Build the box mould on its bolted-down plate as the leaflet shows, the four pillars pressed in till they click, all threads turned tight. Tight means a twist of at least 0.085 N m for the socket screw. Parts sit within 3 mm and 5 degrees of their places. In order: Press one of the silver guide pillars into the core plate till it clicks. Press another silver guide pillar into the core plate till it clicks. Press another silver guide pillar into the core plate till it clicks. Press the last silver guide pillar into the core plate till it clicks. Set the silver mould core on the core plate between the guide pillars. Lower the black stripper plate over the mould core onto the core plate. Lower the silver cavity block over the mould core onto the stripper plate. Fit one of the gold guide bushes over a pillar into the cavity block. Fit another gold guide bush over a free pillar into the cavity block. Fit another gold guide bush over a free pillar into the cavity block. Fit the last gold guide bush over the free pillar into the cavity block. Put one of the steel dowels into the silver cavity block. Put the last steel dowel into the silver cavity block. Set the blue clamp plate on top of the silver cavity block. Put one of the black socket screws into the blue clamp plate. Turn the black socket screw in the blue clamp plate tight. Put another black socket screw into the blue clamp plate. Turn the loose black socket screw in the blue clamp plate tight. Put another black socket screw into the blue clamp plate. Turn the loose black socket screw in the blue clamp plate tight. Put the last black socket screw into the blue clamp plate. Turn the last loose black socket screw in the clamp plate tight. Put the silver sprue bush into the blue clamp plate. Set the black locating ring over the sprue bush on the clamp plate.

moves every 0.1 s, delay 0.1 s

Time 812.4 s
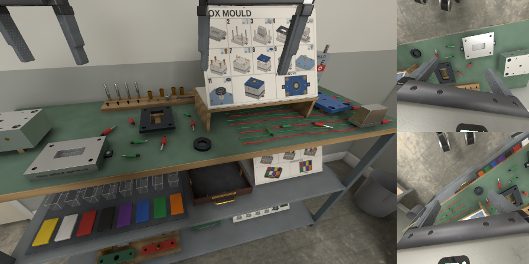C537 R520524318500600500401500516110e572483270 L435523330500600500401500516110e403488269 E510536

hold
R500498500 L500498500
R500492500e500492500 L500492500e500492500
R500483500e500483500 L500483500e500483500
R500477500e500478500 L500477500e501478500
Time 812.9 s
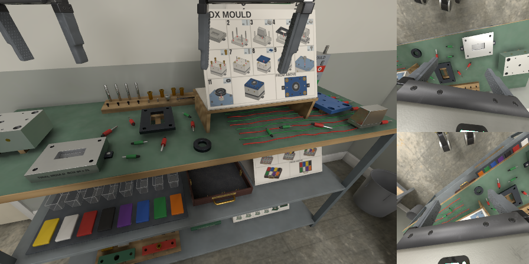C537 R520523318500600500401500516110e572484270 L435523330500600500401500516110e404489268 E510536

R500474500e498478500 L500474500e502477500
R500475500e499478500 L500475500e501478500
R500477500e500478500 L500477500e500478500
R500479500e500478500 L500479500e500479500
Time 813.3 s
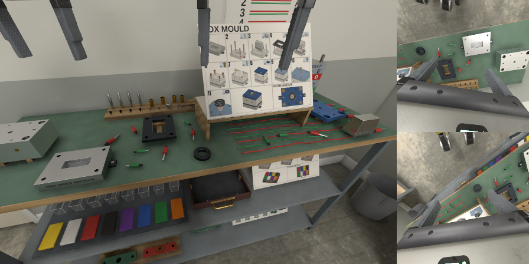C537 R520522318500600500401500516110e572484270 L435522330500600500401500516110e404488269 E510536

R500481500e500479500 L500481500e500479500
R500480500e500479500 L500480500e500480500
R500481500e501480500 L500481500e499480500
R500486500e502481501 L500486500e497482500
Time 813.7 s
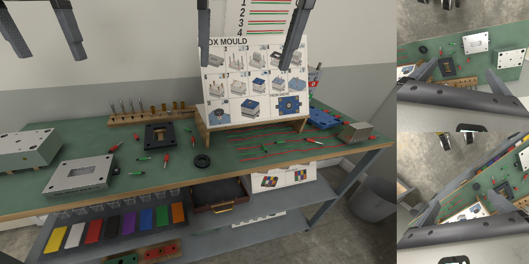C537 R520522318500600500401500516110e572483270 L435522330500600500401500516110e404488269 E510536

R500494500e502489501 Le498490500
hold
hold
hold
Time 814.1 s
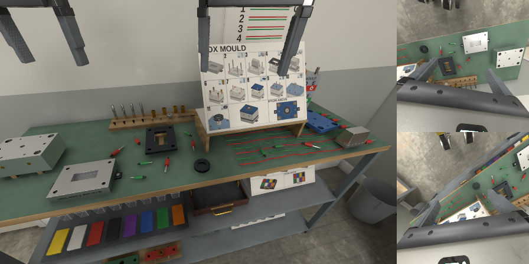C537 R520524318500600500401500516110e573483270 L435524330500600500401500516110e403488269 E510536

hold
hold
L499499499
L497499497500500501500
L493500494501500502500e497498492
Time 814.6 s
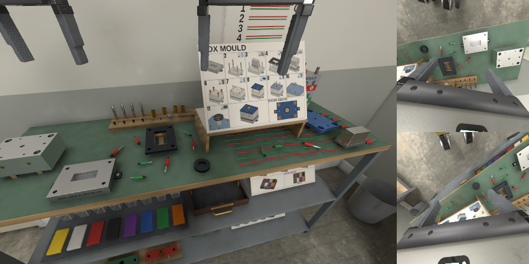C537 R520524318500600500401500516110e573483270 L435523330500600500401500516110e403488268 E510536

L490500490501500502500e496497487
L487500487501500503500e494497483
L484501484501500503500e492498480
L482503481501500503500e491499476
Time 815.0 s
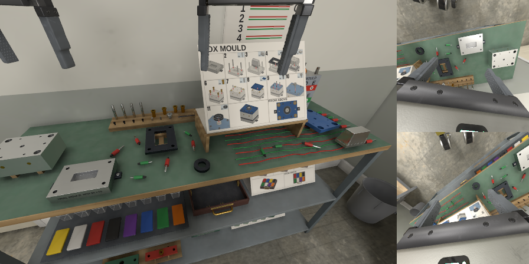C537 R520524318500600500401500516110e573483270 L430524326496600501401496516110e402487263 E510536

L480505477501500503500e490500473
L480507475500501503500e489502471
L480509473500501503500e489504470
L481512472e489507469
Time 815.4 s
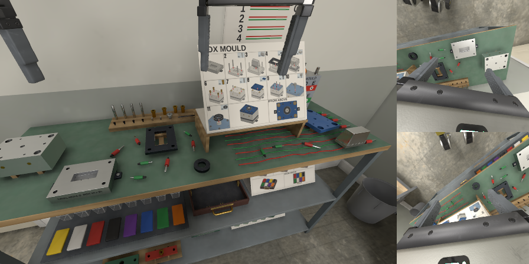C537 R520524318500600500401500516110e573483270 L422526315492600502402492517110e397487252 E510536

L483515471499501501500e489510469
L486518470498503500500e489512470
L489520471498503500500e489514472
L492521472499504499500e489517474
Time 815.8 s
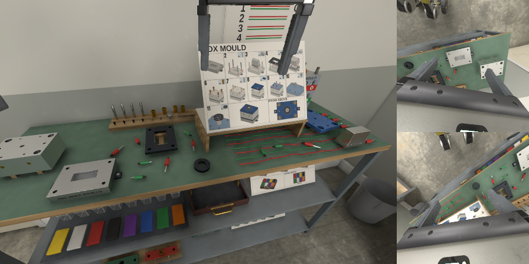C537 R520524318500600500401500516110e573483270 L415533303491600502402491519110e392491238 E510536

L496522474499504498500e490518476
L499522476498505497500e491518479
L502522478498505497500
L504520481499505497500
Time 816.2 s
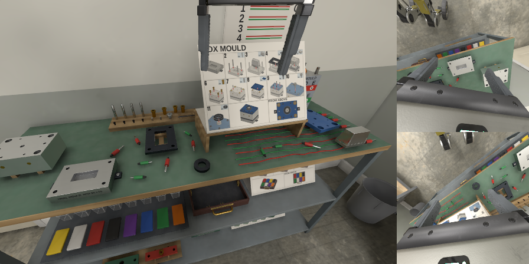C537 R520524318500600500401500516110e573483270 L414543292495600501404495526110e388499228 E510536

L505518484499505498500
L505515487499505498500e494515492
L505512490499504498500e494514494
L504509493500503498500e496511496
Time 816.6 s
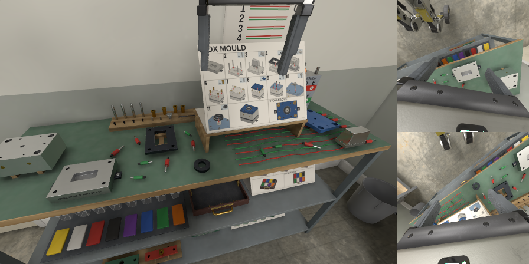C537 R520524318500600500401500516110e572483270 L416550285499600500406499533110e385506222 E510536

L502505495500502499500
L501502498
hold
hold
